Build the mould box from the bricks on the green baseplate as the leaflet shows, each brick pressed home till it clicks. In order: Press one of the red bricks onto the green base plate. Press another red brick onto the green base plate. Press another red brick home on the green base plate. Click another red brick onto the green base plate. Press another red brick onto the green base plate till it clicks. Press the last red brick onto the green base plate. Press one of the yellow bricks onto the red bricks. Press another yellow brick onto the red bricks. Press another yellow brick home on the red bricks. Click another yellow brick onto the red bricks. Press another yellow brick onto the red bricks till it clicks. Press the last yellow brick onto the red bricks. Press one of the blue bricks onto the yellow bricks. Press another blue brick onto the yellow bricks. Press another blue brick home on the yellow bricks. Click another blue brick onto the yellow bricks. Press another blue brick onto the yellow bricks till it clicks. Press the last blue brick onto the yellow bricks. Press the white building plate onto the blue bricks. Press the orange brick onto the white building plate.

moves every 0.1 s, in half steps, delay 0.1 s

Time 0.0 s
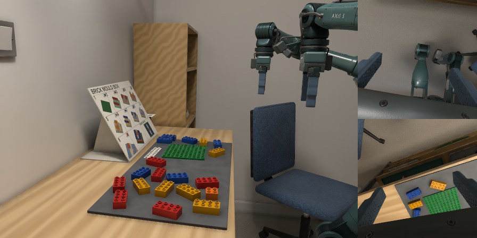C511 R573524523499600499471499404110e628482574 L581522442500600501530499595110e599480370

hold
B502501501
B506505505
B512510510
B517515514
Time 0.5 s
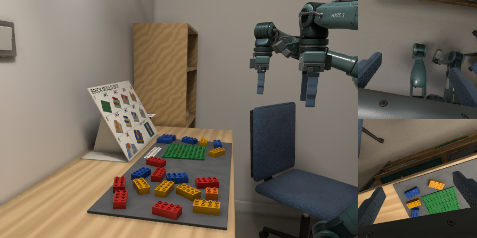C511 R571523521499600499472499404110e626482573 L579521440499600501529500596110e598480369

B523520518
B528525522
B532528526
B535531529
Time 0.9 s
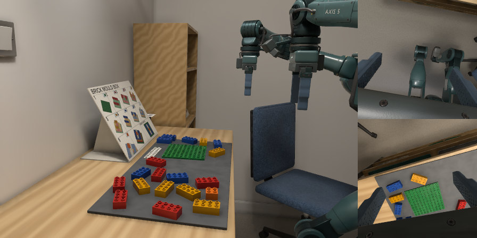C511 R555524508499600499477499403110e608482565 L568522428499600501523500597110e592480359

B538534531
B539536532
B540536533
B541537534
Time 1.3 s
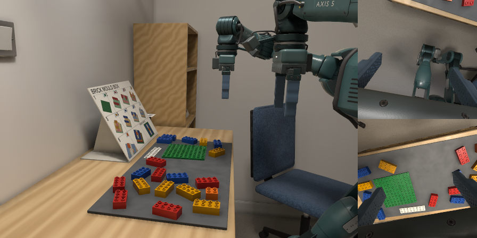C511 R531524485499600499487499401110e580482548 L552522407499600501513499599110e583480342

B541537534
B540536533
B539534532
B536531529
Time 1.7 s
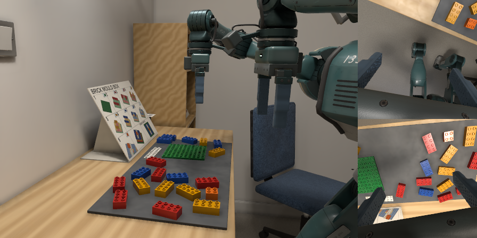C511 R508524459499600499498499400110e550482525 L537522383499600501503499600110e575480321

B532528526
B528525523
B523521519
B518516515
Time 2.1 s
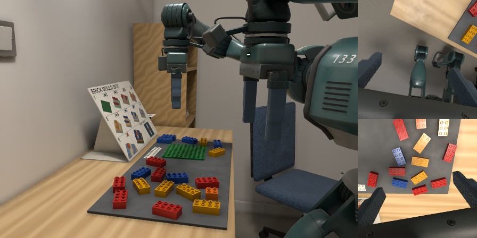C511 R493524437499600499505499400110e528482506 L528522364499600501495499600110e570480304

B513511511
B507506506
hold
hold
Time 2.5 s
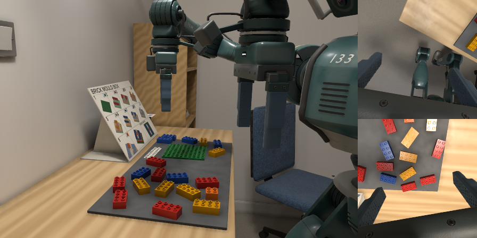C511 R488524429499600499508499400110e520482497 L525522357499600501492499600110e569480297

hold
hold
hold
hold
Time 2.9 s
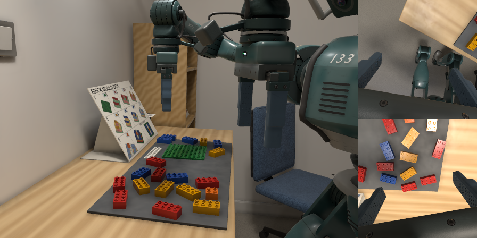C511 R488524430499600499508499400110e520482497 L525522357499600500492499600110e569480297

R500512500502504500460
R501528496502508500460
R502550487502512498460
R502570479500518498460
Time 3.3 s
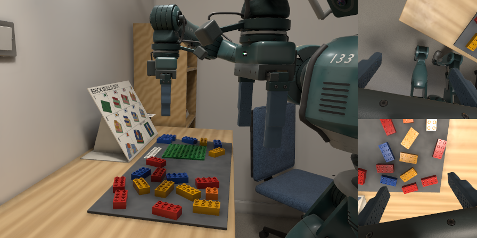C511 R488528429500600500504500400090e519483497 L525522357499600500492500600110e569480297

R503582471500522500460
R504586465500522502466
R503584461500522502500
R503586461500524500500
